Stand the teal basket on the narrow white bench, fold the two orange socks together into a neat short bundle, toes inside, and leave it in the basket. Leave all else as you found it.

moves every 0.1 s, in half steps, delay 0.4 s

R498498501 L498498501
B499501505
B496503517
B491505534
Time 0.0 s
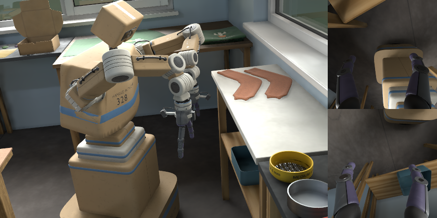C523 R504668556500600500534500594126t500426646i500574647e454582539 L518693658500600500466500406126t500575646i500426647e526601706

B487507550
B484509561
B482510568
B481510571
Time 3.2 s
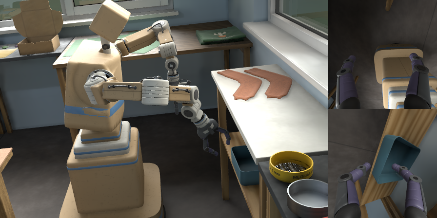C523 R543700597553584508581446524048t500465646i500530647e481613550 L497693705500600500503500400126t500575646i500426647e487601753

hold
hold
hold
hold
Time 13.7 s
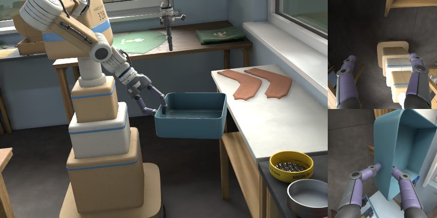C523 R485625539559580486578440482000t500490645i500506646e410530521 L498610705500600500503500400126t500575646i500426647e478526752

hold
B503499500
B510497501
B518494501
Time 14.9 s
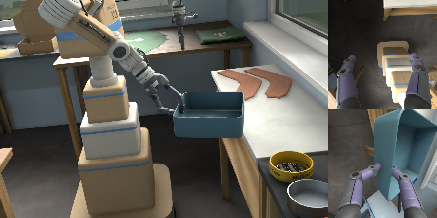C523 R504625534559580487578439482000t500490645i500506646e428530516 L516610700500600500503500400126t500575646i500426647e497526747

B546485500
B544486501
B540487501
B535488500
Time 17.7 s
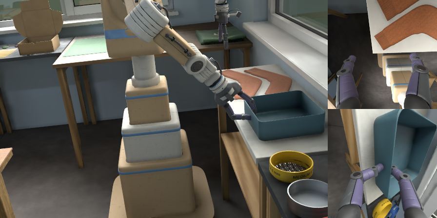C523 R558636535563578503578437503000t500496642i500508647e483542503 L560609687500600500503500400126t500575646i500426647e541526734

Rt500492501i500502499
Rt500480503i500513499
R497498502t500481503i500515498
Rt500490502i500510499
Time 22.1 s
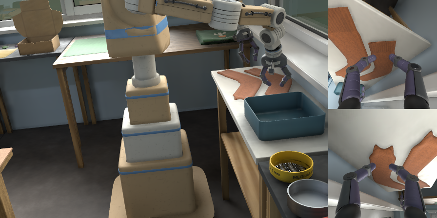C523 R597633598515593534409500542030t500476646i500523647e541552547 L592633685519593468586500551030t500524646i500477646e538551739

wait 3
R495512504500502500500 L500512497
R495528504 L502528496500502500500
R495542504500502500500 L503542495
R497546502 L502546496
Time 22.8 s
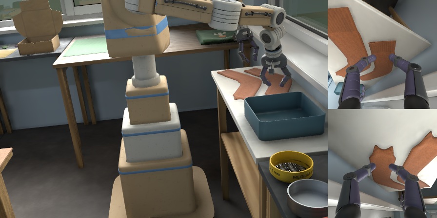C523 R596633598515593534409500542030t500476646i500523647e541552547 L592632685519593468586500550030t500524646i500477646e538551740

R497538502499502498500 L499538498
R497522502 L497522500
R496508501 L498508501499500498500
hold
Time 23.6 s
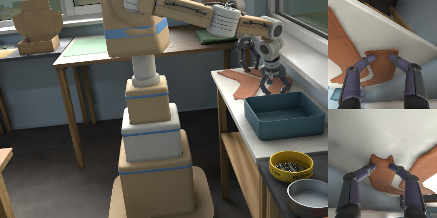C523 R596643599517593534410501544030t500476646i500523646e540557551 L593643684519593467587500550029t500523646i500477646e538557735

R494508499t500504500i500496500 Lt500495500i500504501
Rt500504500 Lt500495500
Ri500497501 Lt500495500i500504501
Rt500504501i500497501 Lt500495500i500505500
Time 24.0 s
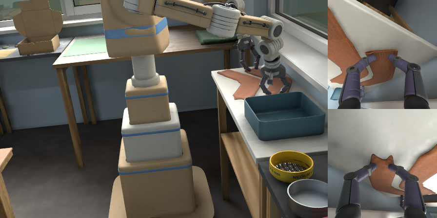C523 R597643599517593534410501544024t500480646i500520646e540558551 L594643684519593467587500550024t500521646i500480646e538557734

Ri500497501 Lt500495500i500505500
Rt500504500i500496500 Lt500495500i500505500
R492508499500500503500t500505500i500495500 Li500504500
Rt500505500 Lt500490496i500512495
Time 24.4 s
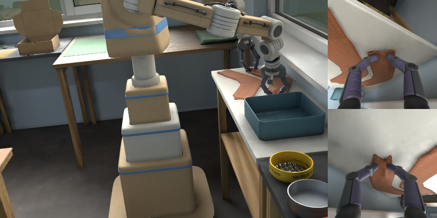C523 R597643599517593534410501544018t500483646i500517646e540558551 L593643684519592467587500550016t500516646i500484647e538557734

Ri500496500 Lt500481491i500524487
Rt500505498i500493498 Lt500480489i500527484
R492508499t500514494i500481491 Lt500482491i500524487
Rt500520489i500472483 Lt500483492i500523488
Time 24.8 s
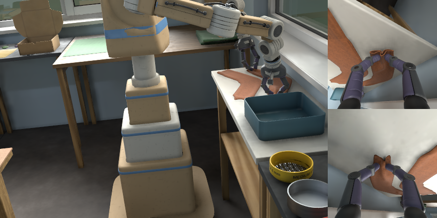C523 R597643599517593534410501544008t500488646i500513646e540558550 L594643684519593467587500550003t500511646i500491645e538557735

Rt500517491i500475486 Lt500484492i500522488
Rt500516492i500477487
Rt500515493i500477488 Li500521489
Ri500478488 Lt500485493
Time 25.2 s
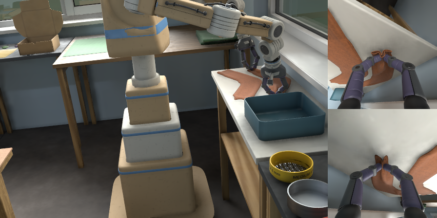C523 R597643599517593534410500544000t500492644i500508645e540558551 L594643684519593467587500550000t500509645i500492645e538557735

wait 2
R493498501t500514493i500478489 L492494499
R490486500i500479489 L490484497
R482466504 L483464498i500520490
R473450508t500512494i500482491 L472448500t500490496i500513494
R453446512t500507498i500490496 L451446503t500495498i500507497
R435454511t500506498i500491496e485482458 L434456504t500493497i500509496
R425468511t500507497i500489495 L422472508t500492497i500511496
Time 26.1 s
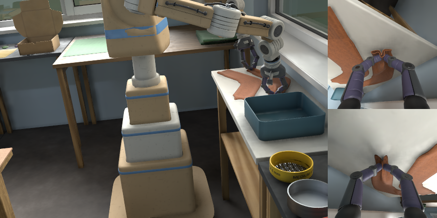C523 R595641599516593534410500544000t500492644i500508645e540556549 L592640683518593467587500550000t500509645i500492645e538555737

R418484509t500509496i500487494 L416486510t500491496i500512495
R418504509i500486494 L416504513t500490496i500514494
R421516507t500507497i500489495 L420518515t500492496i500511495
R437526504t500505498i500492497 L437528514t500494498i500508497
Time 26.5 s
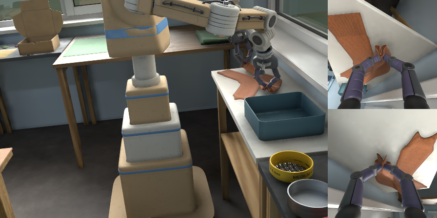C523 R586632601517593533410501544000t500492645i500509645e536553539 L582632684519593467587500550001t500509645i500492645e534553748

R456530499t500503499i500495498 L456530509t500497499i500504499
R475526497 L475526507500502500500
R490516497t500503499 L489518506
R496508498500498500500i500496499 Lt500497499i500503499
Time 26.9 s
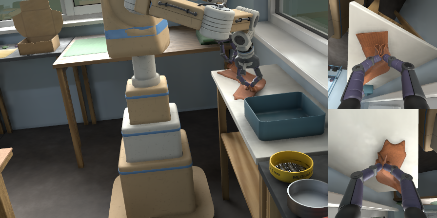C523 R569634603517593533410500544000t500492645i500509645e531557533 L566634687519593467587500550001t500509645i500492645e528556757

hold
hold
Rt500502499
Ri500497499
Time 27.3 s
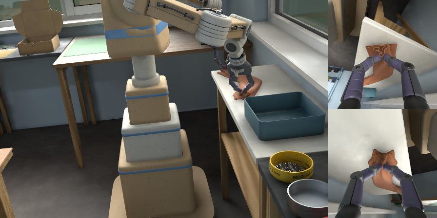C523 R565639602516593534410500544001t500491645i500509645e530559533 L561639688519593467587500549001t500509646i500491646e526559758

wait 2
R501498502 L497498500
Lt500498499i500502499
hold
R497496500
Lt500497499i500503499
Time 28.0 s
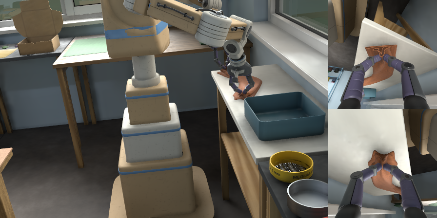C523 R565639602516593534410500543001t500491645i500509646e530559533 L561639688519593467587500549002t500509646i500491646e526559758

Rt500500499i500499500 Lt500500499i500501499
Rt500490501i500509501 Lt500509501i500491501
Rt500480501i500519501 Lt500519500i500481501
Rt500479501i500522501 Lt500521500i500478501
Rt500486500i500516500
Li500492500
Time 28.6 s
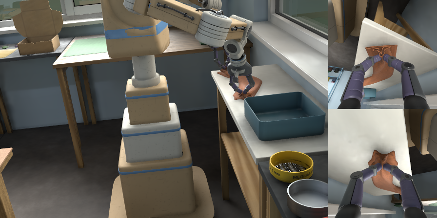C523 R565639602516593534410500543002t500491645i500509646e530559533 L561639688518593467587500549003t500510646i500491646e526559758

hold
hold
R496500501506500498500 L498500501495500497500
R493502498515502493500 L495502504485500491500
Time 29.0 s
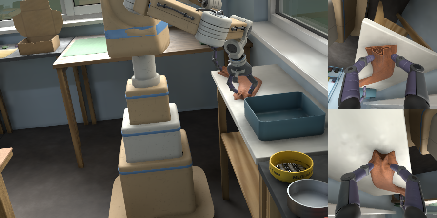C523 R565639602516593534410500543045t500468646i500530647e530559533 L561639688518593467587500549046t500532646i500469647e526559758

R490506497524502489500 L492504503472500484500
R491514495535502483500 L491510505459500477500
R493516495539502479500 L492514506450500473500
R495516494536502481500 L495514507446500471500
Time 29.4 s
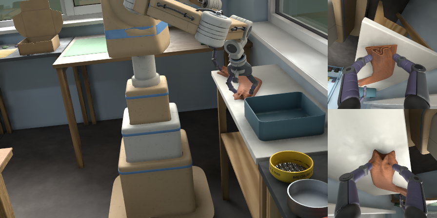C523 R565639602517592536410500543048t500467646i500532647e527560530 L562639688520591465587500549048t500533646i500468647e523560761

R499512496526502487500 L498514507452500472500
R500508497514502492500 L499512508463498476500
L499508506478498485500
L498504501489500493500
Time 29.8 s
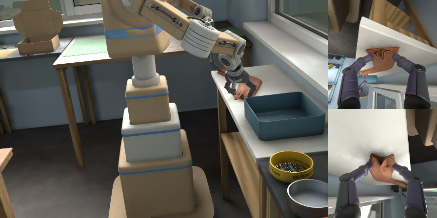C523 R564642602527578556410500544048t500467646i500532647e514565521 L560642688532574441587501549048t500533646i500468647e506567772

Rt500512500i500488500 L499502498t500488500i500512500
L497500500
Rt500513500i500488500 Lt500488500i500513500
R497500500t500512500i500487500 Lt500488500i500513500
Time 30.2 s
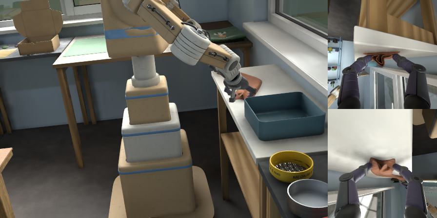C523 R564644602532572562411500545048t500468646i500532647e511567520 L561644689541554426587500549048t500533646i500468647e499572773

Rt500502499i500496499 Lt500495499i500508498
Rt500511496i500484494 Lt500486494i500522490
Rt500520491i500472486 Lt500478489i500532482
Rt500525488i500467482 Lt500478489i500530482
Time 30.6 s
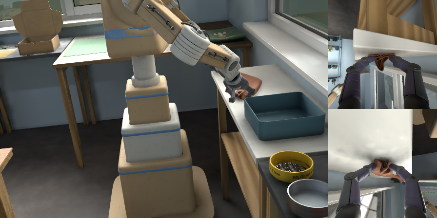C523 R565643602532572562411500545024t500481646i500521647e511567520 L561644689541553426587500549023t500520646i500480647e499572772

Rt500514493i500480490 Li500528484
Rt500507497i500488495
Rt500506498i500490496
hold
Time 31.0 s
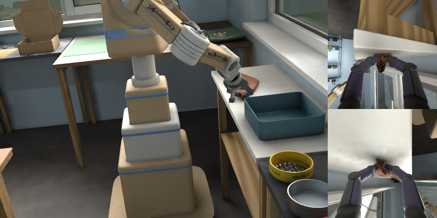C523 R564644602531572562411500545002t500491644i500510643e511567520 L561644689541553426587500549003t500510643i500491644e499572772

Ri500489496
Rt500507497
hold
Ri500488495
hold
hold
Ri500489496
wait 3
Rt500507498i500490496
hold
hold
Ri500491497
Rt500506498
Ri500491497
hold
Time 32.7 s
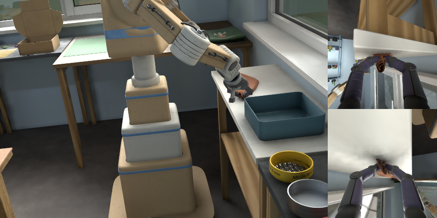C523 R564644602532572562411500545003t500491646i500511646e511567520 L561644689541553426587500549003t500510643i500491644e499572772

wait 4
Ri500492497
Rt500505498i500493497
Rt500504498
Ri500494498
hold
Rt500505498i500493497
Ri500492497
hold
Rt500506498
hold
hold
Rt500505498
Ri500493497
Rt500504499i500494498
hold
Rt500503499
Ri500495499
R498494501498498501500t500502499i500497499
R498482504496496501500t500501500i500498500
R502464512493494498500
R505440522488490497500t500501500i500500501
R507424538483486498500i500499500e552462520
R512420554479484496500
R515428570479482496500
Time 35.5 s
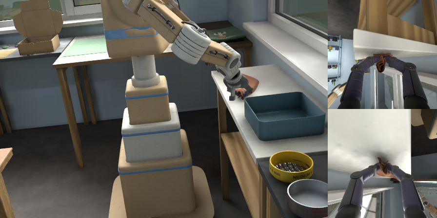C523 R564640603530573561410502543004t500490646i500511647e512565520 L561644689541553426587500549003t500510643i500491644e499572772

R517440583479482496500
R521456593478482497500
R521474598478482497500
R520490599479482496500
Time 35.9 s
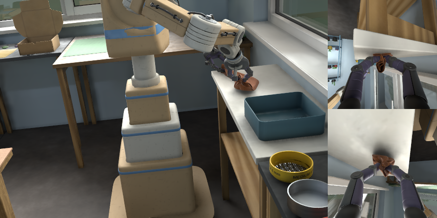C523 R567626613526580554406509532004t500490646i500512647e525558527 L561644689541553426587500549003t500510643i500491644e499572772

R519508598479484496500
R518526593478484495500
R517542589478482495500
R513552571481484495500
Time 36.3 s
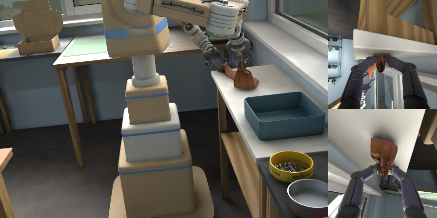C523 R572621635521588543402515516004t500491646i500512647e542553550 L561644689541553426587500549003t500510643i500491644e499572772

R509556554483486495500
R506550533486490496500
R502536516492492496500
R499520506496496498500t500499500i500500499
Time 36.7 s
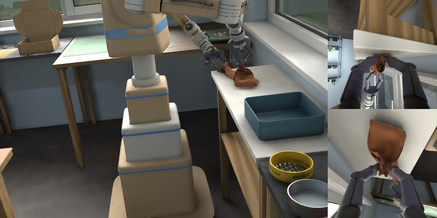C523 R575629650519593532402519503004t500491646i500512647e546552577 L561644689541553426587500549003t500510643i500491644e499572772

R498508501t500492501i500507500
Rt500483500i500515500
Rt500481500i500518500
Rt500487499
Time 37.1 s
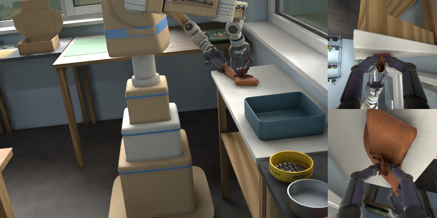C523 R577637655518595527402520496005t500490646i500512647e545555589 L561644689541553426587500549002t500510643i500491644e499572772

hold
hold
Ri500501500
R498496497
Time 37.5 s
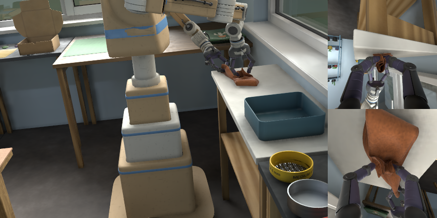C523 R577638656519595526402520496042t500470646i500529647e545555589 L561644689541553426587500549002t500510643i500491644e499572772

R498492497
R498482497
R499468498
R498446491t500489500i500511500
R498422478498500501500t500477500i500523500
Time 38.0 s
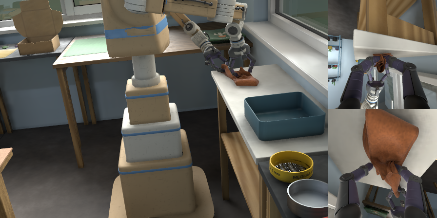C523 R577637655519595526402521496044t500469646i500530647e545555589 L561644689541553426587500549002t500510643i500491644e499572772

R501416456497500502500t500468500i500532500e514444466
R501430428494500505500t500469500i500534499e513448452
R502454406492500506500t500479500i500523499e509452437
R504474395492502509500e502460429
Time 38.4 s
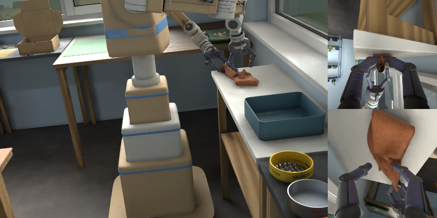C523 R577627654519595526402521496065t500458646i500540647e546549586 L561644689541553426587500549002t500510643i500491644e499572772

R504486392492502509500t500496500e498462430
R502492393491502507500e495470435 Le506498498
R502498396491500507500
R504504408492500506500t500501500
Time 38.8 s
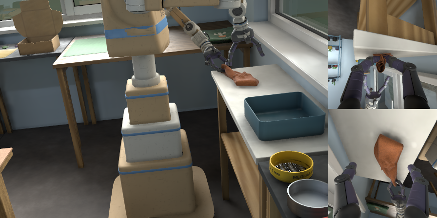C523 R578617633515597521401516496126t500426647i500574647e548539572 L561644689541553426587500549002t500510643i500491644e499572772

R500512423494500505500e492490461
R500510452e497490477
R499508476498500501500e498496491
hold
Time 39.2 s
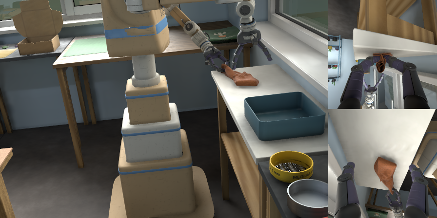C523 R579617613510598515401511496126t500425647i500574647e546535559 L561644689541553426587500549002t500510643i500491644e499572772

hold
hold
L499486496503500500500
L501472492507504499500
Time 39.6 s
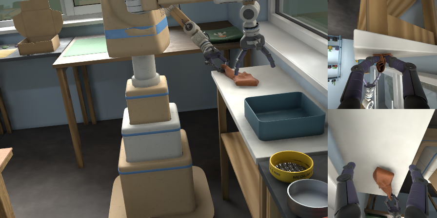C523 R579619608509599514401510495126t500426647i500574647e545534555 L561644689541553426587500549002t500510643i500491644e499572773

L505448483516508500500
L508430471523510500500
L512418454528512500500
L516422439530516502500
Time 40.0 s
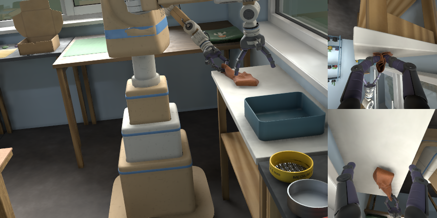C523 R579619608510599514401510495126t500426647i500574647e545534555 L561641688540556427588499547002t500510643i500491644e500570773

L523430426531516501500
L525444416533516500500e612460413
L529462408533516500500e614458389
L529480405531514501500e603458372
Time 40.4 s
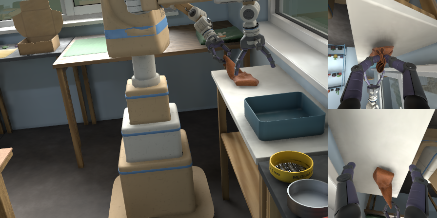C523 R579619608510599514401510495126t500426647i500574647e545534555 L564626679534569436592491538002t500510643i500491644e510563771

L527496405531514501500
L525512406531514501500
L525530409531514501500
L521544417531514501500
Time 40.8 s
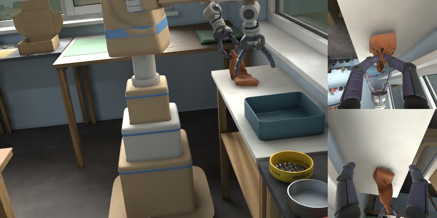C523 R579619608510599514401510495126t500426647i500574647e545533555 L570620662528580448595484527002t500510643i500491644e532555750

L514550438527514499500
L511552456523512500500
L504540476514506499500
L500528487509504498500t500482491
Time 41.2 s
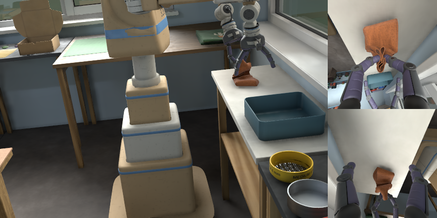C523 R579619608510599514401510495126t500426647i500574647e545533555 L576628642522592466597480511002t500510643i500491644e542551719

Lt500491495i500518491
L498502501t500508501i500496500
L497498502500500500500t500519502i500480502
Lt500521503i500477503
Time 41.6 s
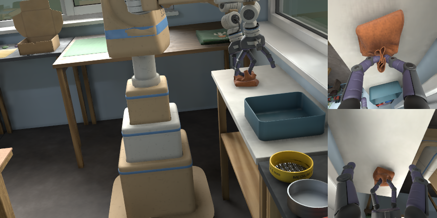C523 R579619608510599514401510495126t500426647i500574647e545533555 L577636638521594475598479504002t500510644i500491644e541552703

Lt500515501
Lt500505500i500492501
Li500498500
hold
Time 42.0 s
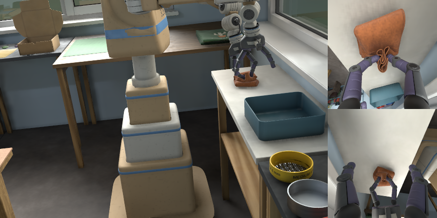C523 R579619608510599514401510495126t500426647i500574647e545533555 L577636638521595475598479504033t500526646i500477646e540552702

L498494501
L498488501
L497472502
R498498504 L497456505
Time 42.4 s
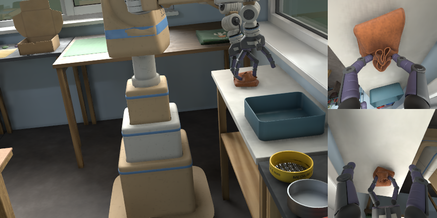C523 R579619608510599514401510495126t500426647i500574647e545533555 L577636638521595475598479504046t500532646i500470647e540552702

R498498514503500500500 L497432515
R497500528507500502500 L496416534500500503500
R496504557512500506500 L496426562498500504500
R495508581516500508500 L496448588498502507500
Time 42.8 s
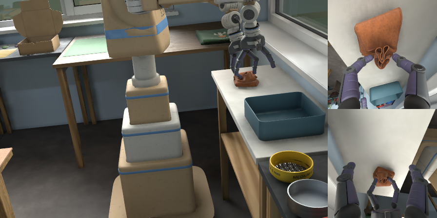C523 R579619608510598514401510496126t500426647i500574647e545534555 L577631638521594475598479504045t500532646i500470647e541549703

R495512593517500509500 L495470603496502508500
R495514591520498509500 L493484607495500509500
R495518581519498508500 L493496610496500508500
R495518565515500506500 L494502605496502508500
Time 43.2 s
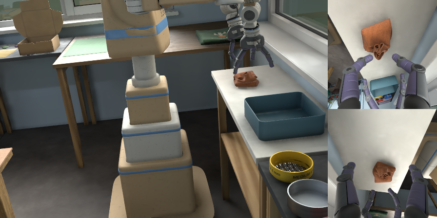C523 R579621621505597524400506496126t500426647i500574647e547536561 L577616652518595473598482504046t500532646i500470647e543542716

R495514545511500504500 L494508592498502507500
R497510525508500501500 L495510578498500507500e476498560
R497504510506500501500 L495512552
L497510528
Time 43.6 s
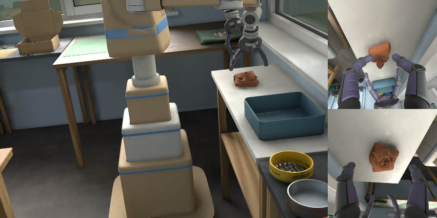C523 R578625636499594534400501496126t500426647i500574647e548542570 L576616671514595470599487504046t500532646i500470647e540542738

L496506511
hold
hold
hold
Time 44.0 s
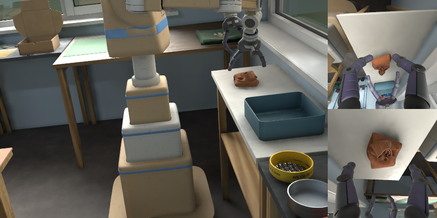C523 R578626640498593538400500496126t500426647i500574647e548544572 L575619684511595469599490504046t500532646i500470647e536543747

hold
L499498498
R496498498
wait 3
R496492485496500498500 L497498487t500489500i500512500
R498486471493500498500 L499502473
